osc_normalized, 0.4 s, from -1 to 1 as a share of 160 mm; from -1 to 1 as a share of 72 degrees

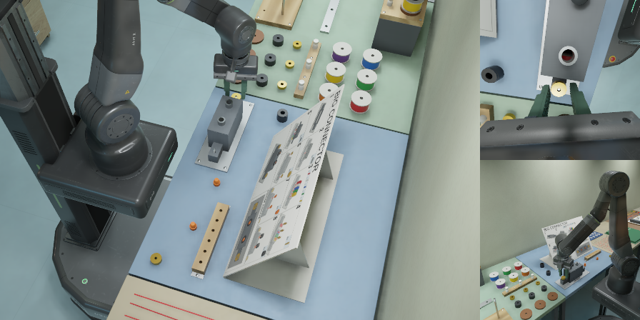R 304 234 67, 0 -6 -100, -97 -25 2, 31. Base. Camera 604 -684 1188, -17 53 -83, 95 30 0

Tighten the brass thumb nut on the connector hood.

[-0.002, -0.004, 0.016, 0.002, 0.040, 0.629, 0.44, 0.000, 0.000, 0.000]
